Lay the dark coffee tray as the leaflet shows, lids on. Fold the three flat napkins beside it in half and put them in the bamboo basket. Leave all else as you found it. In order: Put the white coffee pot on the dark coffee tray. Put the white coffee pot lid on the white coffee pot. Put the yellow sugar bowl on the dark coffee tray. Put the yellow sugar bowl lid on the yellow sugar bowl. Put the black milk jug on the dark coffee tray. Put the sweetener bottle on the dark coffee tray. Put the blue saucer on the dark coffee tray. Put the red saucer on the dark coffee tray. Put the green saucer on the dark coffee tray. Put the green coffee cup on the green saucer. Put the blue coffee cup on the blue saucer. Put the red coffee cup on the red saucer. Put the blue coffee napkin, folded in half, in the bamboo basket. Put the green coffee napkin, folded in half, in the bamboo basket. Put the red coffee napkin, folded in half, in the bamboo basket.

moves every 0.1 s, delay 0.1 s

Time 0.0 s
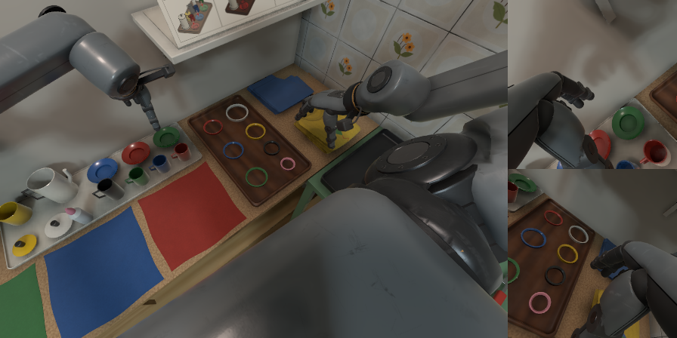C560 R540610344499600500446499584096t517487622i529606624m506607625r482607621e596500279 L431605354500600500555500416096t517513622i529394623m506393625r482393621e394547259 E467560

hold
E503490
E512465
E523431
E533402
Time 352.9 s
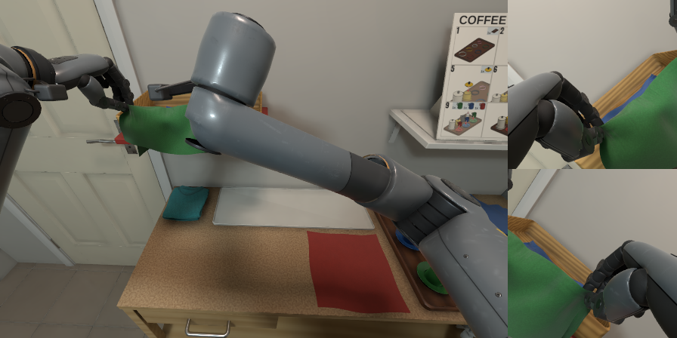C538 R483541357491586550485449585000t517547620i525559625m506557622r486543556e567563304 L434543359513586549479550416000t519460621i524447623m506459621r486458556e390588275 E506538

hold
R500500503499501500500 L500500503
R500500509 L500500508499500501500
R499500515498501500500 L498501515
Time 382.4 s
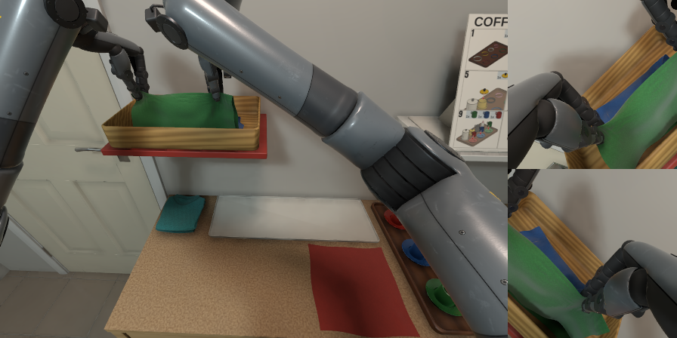C538 R479540372499599511483489598000t515541625i524552625m506552625r486543556e551544305 L436542374503599510476511404000t516461625i524447626m506449624r486457556e397564295 E506538

R500503492499500501500 L500507501
R500506497 L500508503
R500508503 L501508505
R500509506 L501507505
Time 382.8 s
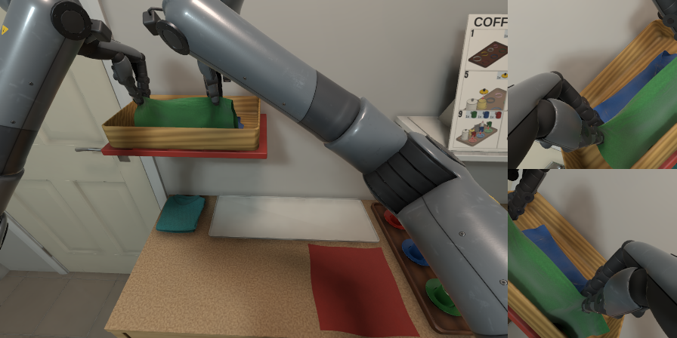C538 R478541370498599510483490598000t515541625i524552625m506552625r486543556e552546306 L436545374502599511476511404000t516461625i524447626m506449624r486457556e396566295 E506538

R501508506 L500507505501500500500
R501508506501500500500 L499507504
R500508506 L500507504
R500508506501500500500 L501506504
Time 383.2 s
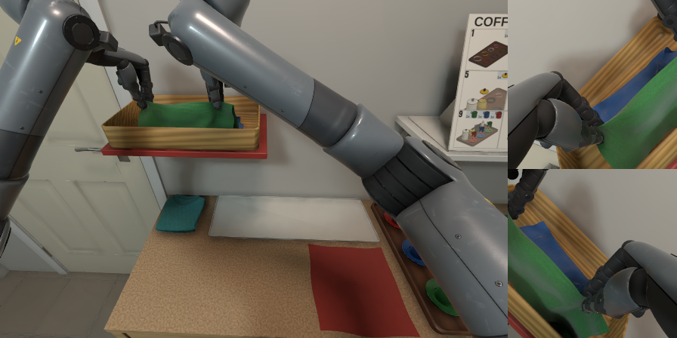C538 R479546373498599511483489598000t515541625i524552625m506552625r486543556e552549306 L436549376502599511476512404000t516461625i524447626m506449624r486457556e396568294 E506538

R501508506 L501507505
R501508507501500500500 L500507505501500500500
R501508507 L500507505
R500507507 L500506505
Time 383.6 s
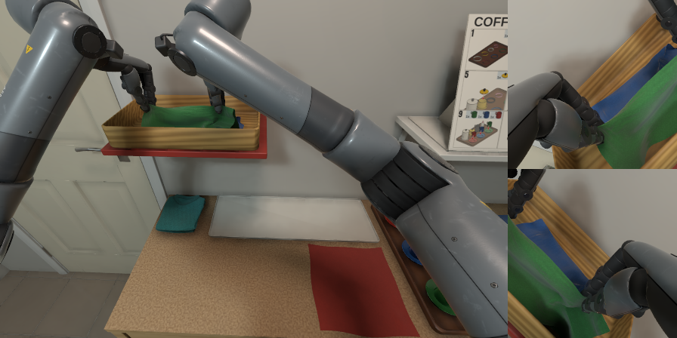C538 R479549375498599511483488598000t515541625i524552625m506552625r486543556e552550306 L436551378502599512476512404000t516461625i524447626m506449624r486457556e396569294 E506538

R500507507501500501500 L501506505501500499500
R501507507 L501506505
R501507507501500500500 L501505506
R501506507 L500505505
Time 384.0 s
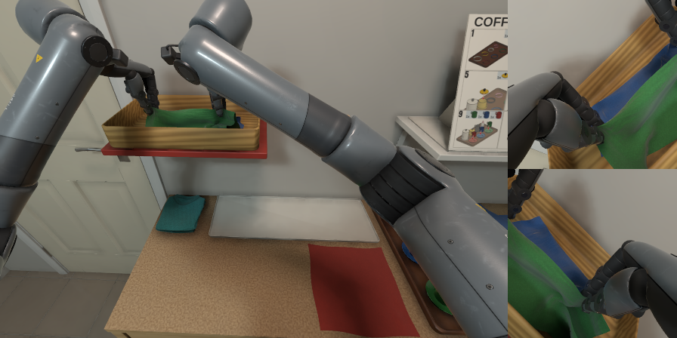C538 R479552379497599512483487598000t515540625i524552625m506552625r486543556e552552306 L436554381503599513476513404000t516461625i524447626m506449624r486457556e397571294 E506538

R500505506501500500500 L500504504501500500500
R500503503 L500503503
L500501501
hold
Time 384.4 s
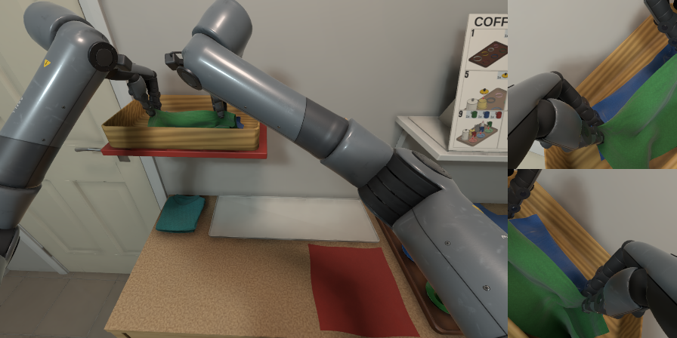C538 R479554381498599513483486598000t515540625i524552625m506552625r486543556e552552306 L436556383503599514476514404000t516461625i524447626m506449624r486457556e397572294 E506538

hold
hold
R500502503 L500502502
R500504507501500500500 L500504504501500500500
R501505509 L500506506
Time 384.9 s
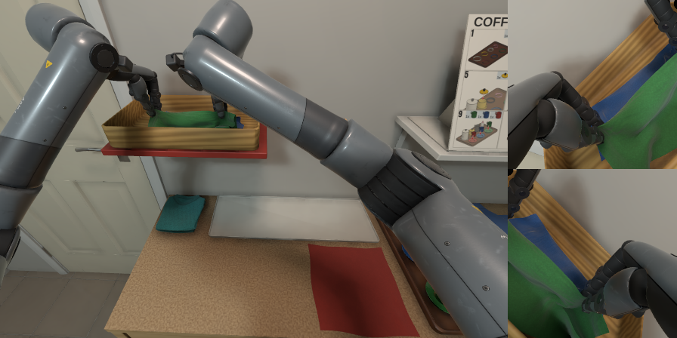C538 R479555382498599514483486598000t515540625i524552625m506552625r486543556e552552306 L436556383503599514476514404000t516461625i524447626m506449624r486457556e397572294 E506538

R501506509502500500500 L501507507501500500500
R500506509 L501507507502500499500
R500506509502500501500 L500506506
R500506509502500501500 L500505506502500500500
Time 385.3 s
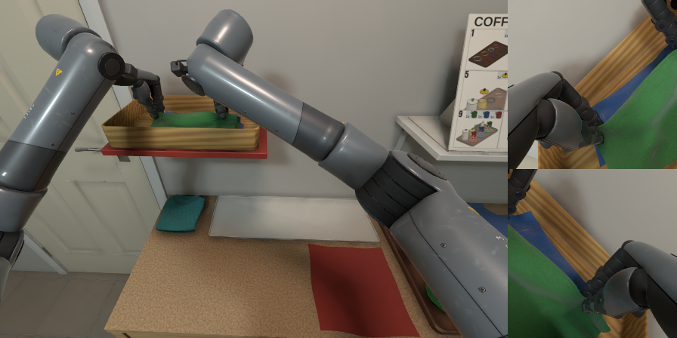C538 R479557386497599516483484597000t515540625i524552625m506552625r486543556e551553306 L436559386504599516476517404000t516461625i524447626m506449624r486457556e398573294 E506538

R501506509502500500500 L500505507502500500500
R501506509502500500500 L500506508502500499500
R501505510502500501500 L500506507
R501505509502500501500 L501505507502500500500
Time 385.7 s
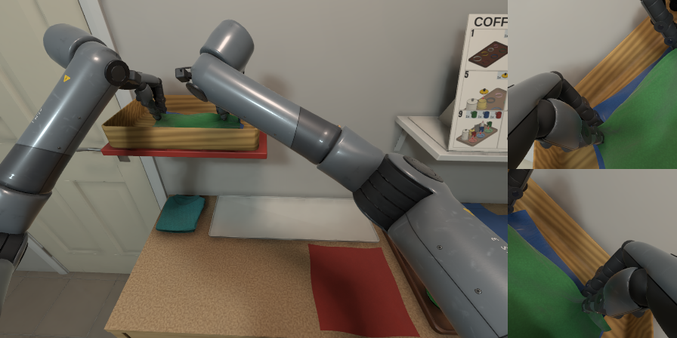C538 R479560390497598518483481597000t515540625i524552625m506552625r486543556e551554306 L436562390505598518476519405000t516461625i524447626m506449624r486457556e398575294 E506538

R501504508502500500500e501498500 L501503506
L501502503
R500500501
hold
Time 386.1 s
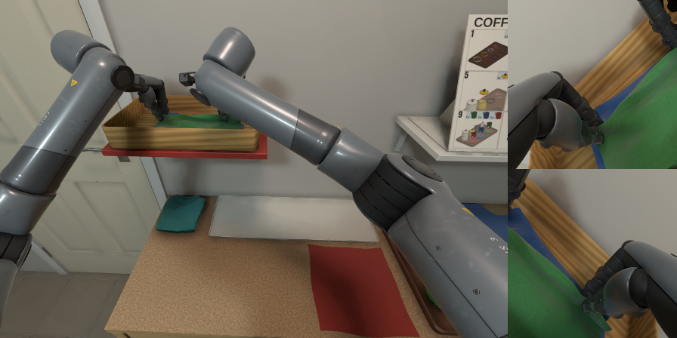C538 R479562393497598520483479596000t515540625i524552625m506552625r486543556e551554306 L436563392505598520476520405000t516461625i524447626m506449624r486457556e399576294 E506538

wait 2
R501500500t506536483i498481491m500485491 L500500500t505464483m500514492
R501500501t505524489i499489495m500492494r500499503 L500500501501500499500t504475489i499512495m500507495r500501502
R501500502501500501500t502502497i501505499m500506498r500497506 L500500502t502497497i500496499m500493499r500501505
R500500502t502485499i501515500m500516499r500499507 L500500502501500500500t501513499i501486500m500484500r500502509
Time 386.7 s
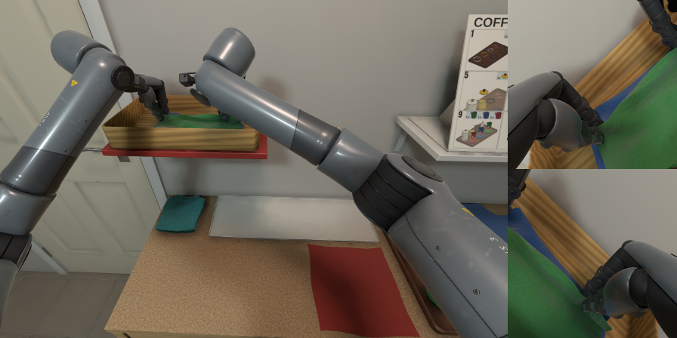C538 R479562393497598521483479596000t515541624i524552625m506552624r487542558e551555306 L436563392505598521476521405000t516461625i524446626m506448624r487458557e399576294 E506538

R500501503502500500500t502482500i502517500m500517501r500500507 L500500503502500500500t501516499i501484500m500483501r500501508
R500501503502500500500t501482500i501515499m500513501r500500505 L500501503t500517500i501486499m500486501
R500501502t500493500i501506500m500505501 L500500503502500499500t500507500i501494499m500495500
R501500502501500500500i500501500m500501500 L500499503i500499499r500500501
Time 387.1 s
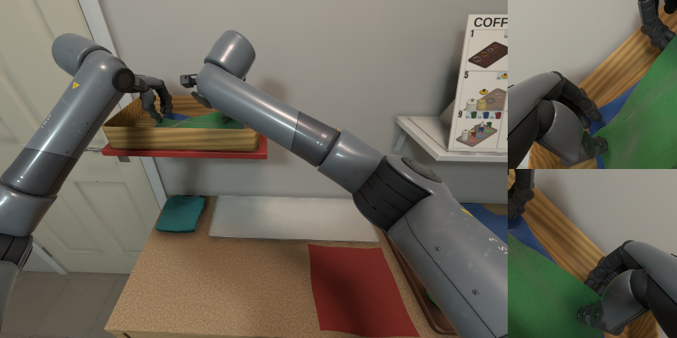C538 R479562394496597523483477596026t517526624i525568625m506569624r487541565e551555306 L436564393506597522476523406026t517474623i525432625m506431625r487459566e399576294 E506538

R501498504502500500500m500499500 L501497504502500499500m500501500
R501494506503500501500 L501494506
R500487507 L501488506502500500500
R500481506 L500482506502500500500
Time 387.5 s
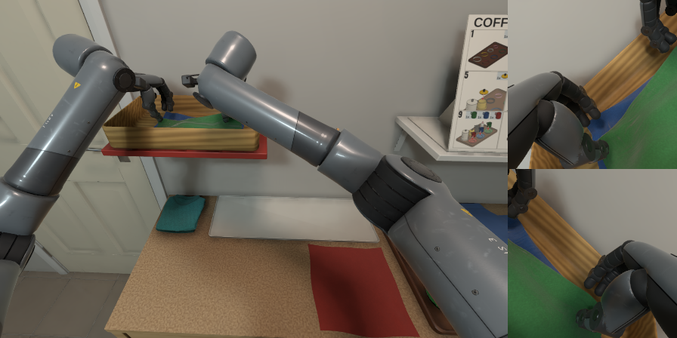C538 R480561396495597525483474595029t517524624i526569625m506569624r487540566e551555306 L436562395507597525476526406029t517476624i526430624m506430624r487459567e400576295 E506538

R500476502 L500478503
R500474498 L500476498499500500500
R502476492499500500500 L500476493
R504478486498500499500 L499478489498500501500
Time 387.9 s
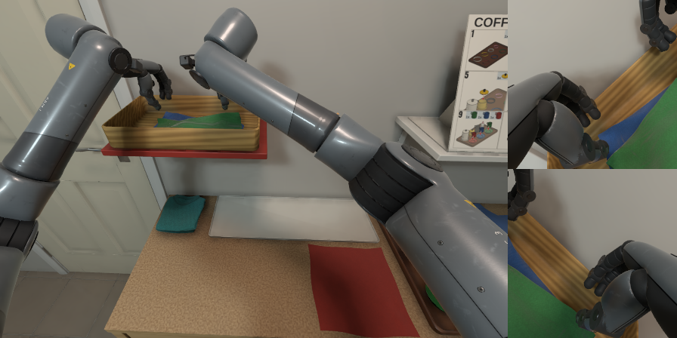C538 R480551398495597526483474595029t517524624i526569625m506569624r487540566e548549305 L436554397507596526476526407029t517476624i526431624m506430624r487459567e402571298 E506538

R506481483497500499500 L498480485498500501500
R505482481497500499500 L498482482497500501500
R505483480497500500500 L498483481497500501500
R505484480497500500500 L498483482497500501500
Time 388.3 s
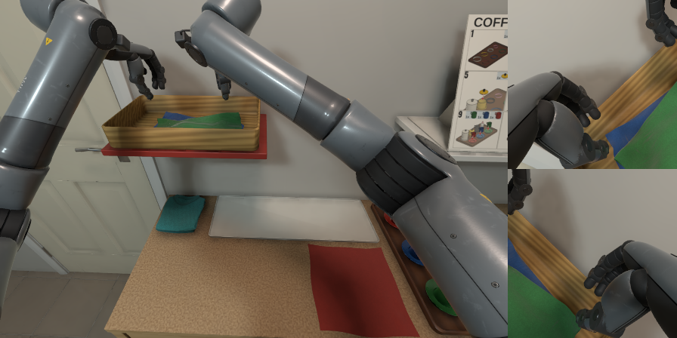C538 R482543391496597522483477596029t517524624i526569625m506569624r487540566e550546305 L436545391506597523476523406029t517476624i526431624m506430624r487459567e401567298 E506538

R506484481497500499500 L498483482497500500500
R505484481497500499500 L499483482497500500500
R505484481e506491500 L498484482497500501500
R505485482498500499500e507491499 L498486484
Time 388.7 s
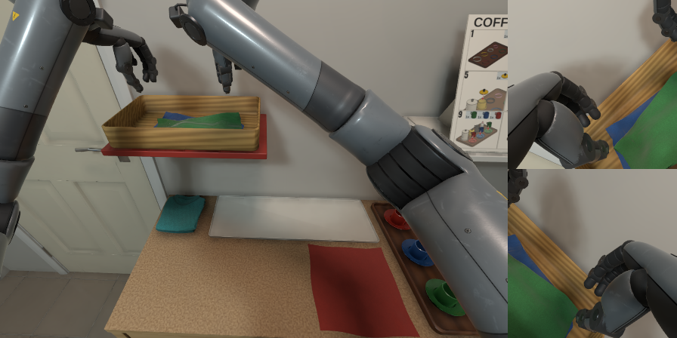C538 R484536382497598518483481597029t517524624i526569625m506569624r487540566e552543305 L435538383505598519476519405029t517476624i526431624m506430624r487459567e399563298 E506538

R504489486497500499500 L499489488498501500500
R503492491498500500500 L500492492
L499496496499500500500
hold
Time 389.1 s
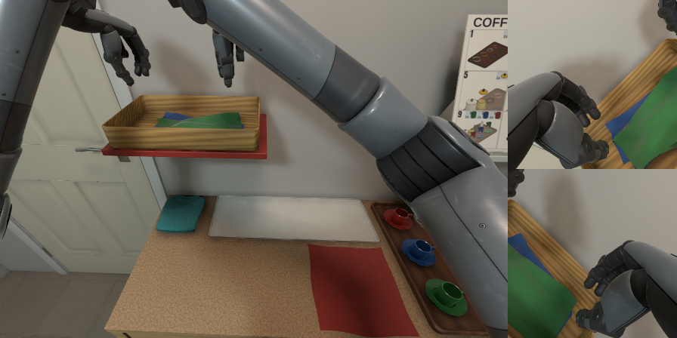C538 R486531376497599516483484597029t517524624i526569625m506569624r487540566e555541305 L434533377505599516475517405029t517476624i526431624m506430624r487459567e399560298 E506538

R500500500
hold
hold
hold
B496500500
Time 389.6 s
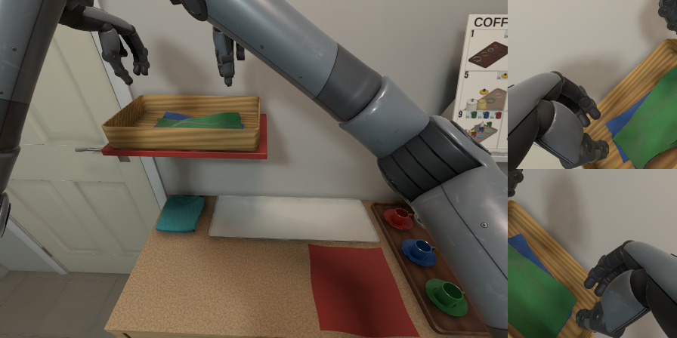C538 R486531376497599516483484597029t517524624i526569625m506569624r487540566e555540305 L434533377505599516475516404029t517476624i526431624m506430624r487459567e399560298 E506538

B484500500
B470500500
B465500500
B472500500
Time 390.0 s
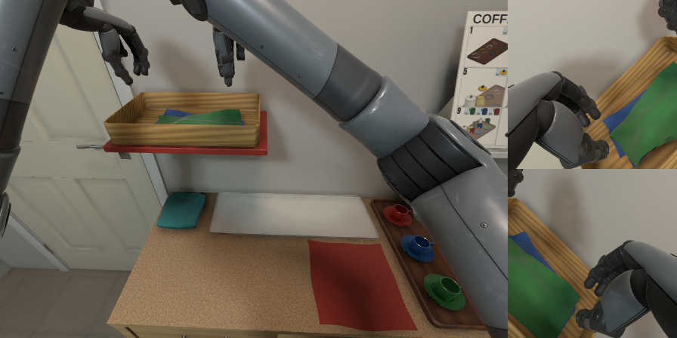C539 R486532375497599515483485597029t517524624i526569625m506569624r487540566e554540302 L434534377505599515475515404029t517476624i526431624m506430624r487459567e399560295 E506538

hold
hold
hold
hold
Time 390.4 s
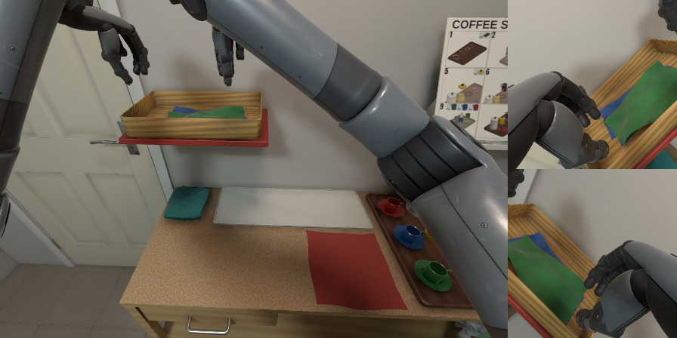C538 R486530376497599517483483597029t517524624i526569625m506569624r487540566e555541308 L434531377505598517475517405029t517476624i526431624m506431624r487459567e399560301 E506538

hold
hold
hold
hold
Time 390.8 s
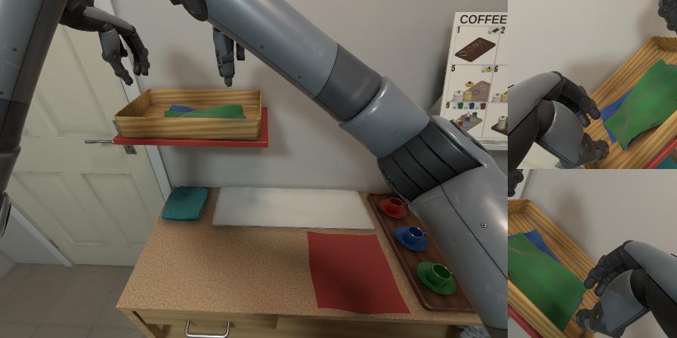C538 R486531376497599516483484597029t517524624i526569625m506569624r487540566e555540305 L434533377505599516475516404029t517476624i526431624m506430624r487459567e399560298 E506538

hold
hold
R504502493t500497500i500503500m500504500 L504502493t500504500i500496500m500496500
R509503482501500500500t500491500i501509500m500509500 L509503482501500500500t500509500i501491500m500491500
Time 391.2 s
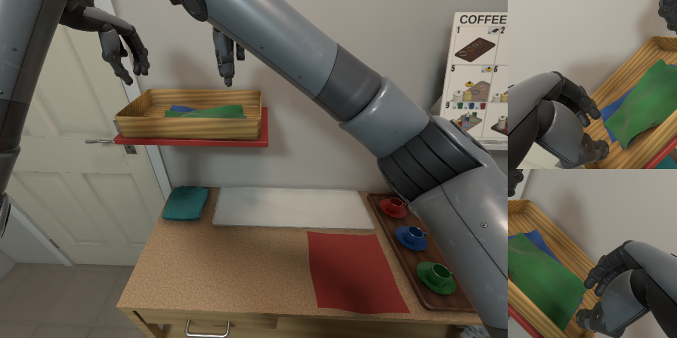C539 R486531376497599515483484597029t517524624i526569625m506569624r487540566e555540304 L434533377505599515475516404029t517476624i526431624m506430624r487459567e399560297 E506538

R516507475t500486500i501514500m500514500 L515506474t500514500i501486500m500486500e491510490
R522511470501500500500t500487500i501513500m500512500 L521511470501500500500t500512500i501488500m500488500e484507483
R525514468501500500500m500508500 L524514468501500500500e485508483
R527516467501500500500i500503500 L526516466501499500500e486507483
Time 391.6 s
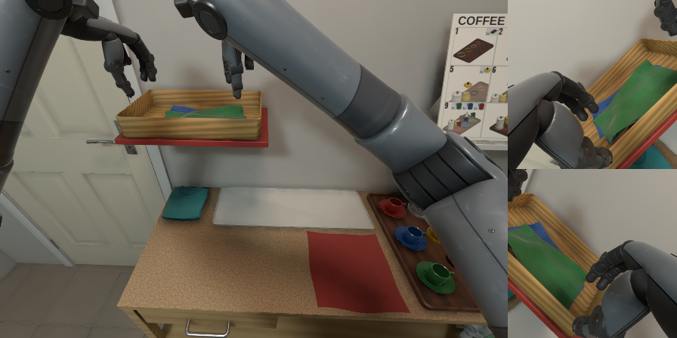C538 R492534367497598517484482597053t517512624i527582625m506582625r487540566e564547305 L440536368504598517475518405054t517488624i527418625m506418625r487459567e395563294 E506538

R530518471t500499500e538519492 L529519471e489502486
R533521477e541514488 L533522478e495503493
R536526485e540519484 L536526486
R538529492e536523482 L538528493498501500500
